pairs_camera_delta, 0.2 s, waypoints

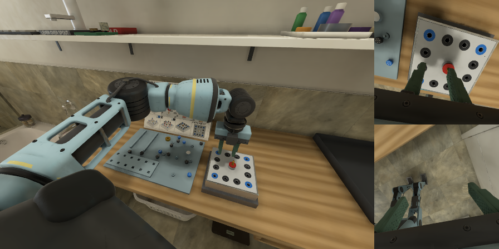R 447 223 36, 0 81 59, 85 31 -43, 110. L 153 105 506, 0 81 59, 96 15 -21, 39. Base. Head 32 36. Camera 518, 0 -81 -59

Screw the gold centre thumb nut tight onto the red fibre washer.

R: position x=+0 y=+0 z=+1 rotation rx=-0.1 ry=+0.0 rz=+0.0 | L: position x=-42 y=-12 z=+33 rotation rx=+0.0 ry=-4.2 rz=-3.0 | base forward=+0 left=+0 turn_left=+0.0
